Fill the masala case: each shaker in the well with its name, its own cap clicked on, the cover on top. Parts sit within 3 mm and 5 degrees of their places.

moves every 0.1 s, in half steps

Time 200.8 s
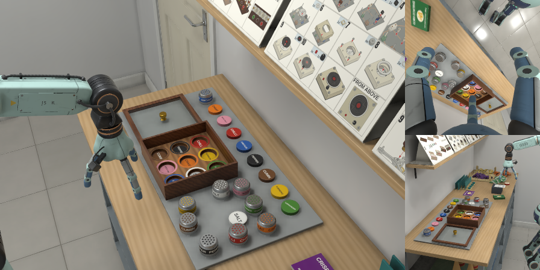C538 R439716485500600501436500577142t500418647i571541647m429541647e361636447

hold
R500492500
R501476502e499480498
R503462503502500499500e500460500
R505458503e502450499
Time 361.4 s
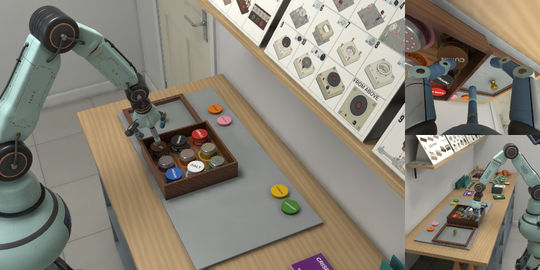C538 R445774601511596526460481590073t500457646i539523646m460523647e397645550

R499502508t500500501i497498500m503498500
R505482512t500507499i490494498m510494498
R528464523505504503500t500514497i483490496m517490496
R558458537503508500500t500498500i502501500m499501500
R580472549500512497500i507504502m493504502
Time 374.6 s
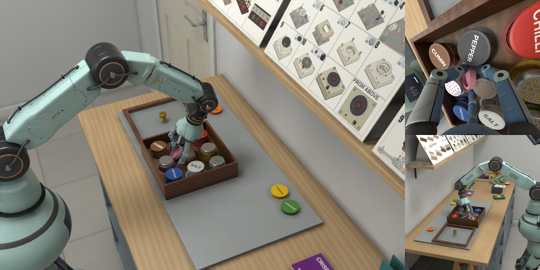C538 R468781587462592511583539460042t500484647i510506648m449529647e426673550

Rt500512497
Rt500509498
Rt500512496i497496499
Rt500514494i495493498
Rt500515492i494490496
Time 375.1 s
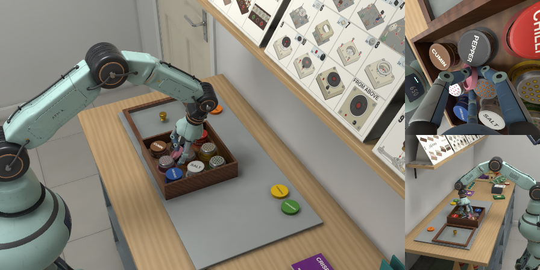C538 R468781587462592511583539460035t500494646i508508648m449529647e426673550

Rt500514491i493486493
Rt500513491i493484493
Rt500512491i493484493
R500500500
R502494499
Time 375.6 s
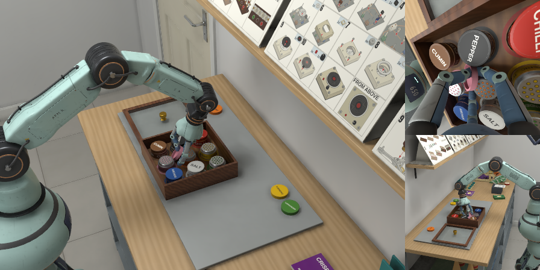C538 R468781587462592511583539460033t500495644i508508648m449529647e426673550

R504486499
R505468496
R508452491499502498500
R514434480493504492500
R524428466487506488500
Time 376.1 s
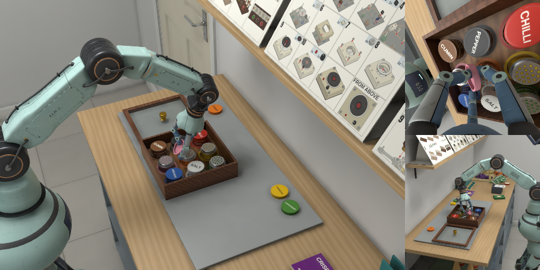C538 R470771584464593509583536458033t500497643i509508649m449529647e423667548

R536450453481510482500
R545478442476514479500
R547494441475514474500
R542502445476512473500
R540504449476512473500
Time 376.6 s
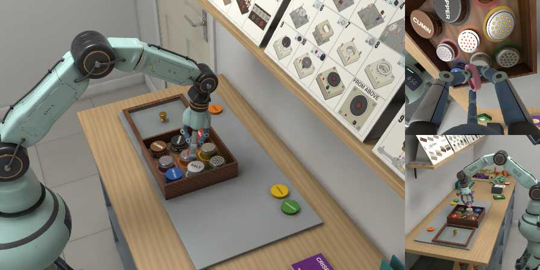C538 R481764569484599493582509444033t500497643i509508649m449529647e420661544

R539504450476514473500
R537504452478514472500
R534504454479514470500
R536504456479512470500
R536504456479512470500
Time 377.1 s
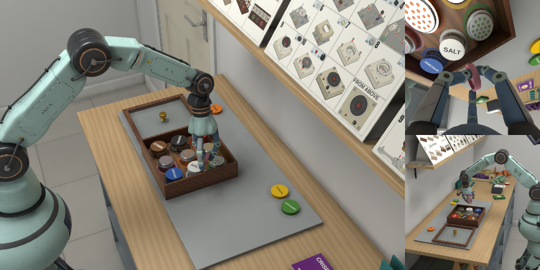C538 R492765555507596474572477435033t500497643i509508649m449529647e418659543

R536504456481514469500
R534506454482512468500
R534506454482512468500
R534506454482512468500
R539508453484510466500
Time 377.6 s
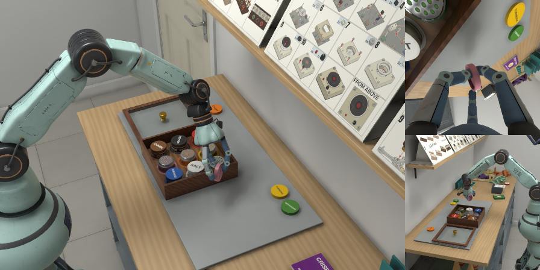C538 R502766542529585457553448433033t500497643i509508649m449529647e419659543

R539512450484510466500
R540522449484510466500
R539534450485510465500
R536550453485508465500
R531564457488506468500
